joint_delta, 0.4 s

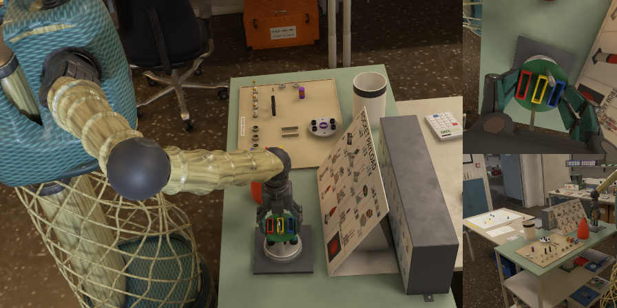R joints 128 66 18 121 -95 -53 -31, 547 -441 127, 0 -1 -100, 98 -21 0, 85. Torso joints 797. Base. Camera 419 -1478 1349, 2 74 -67, 98 -14 -13

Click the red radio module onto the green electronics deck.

R513502497504506492497500 B500500500
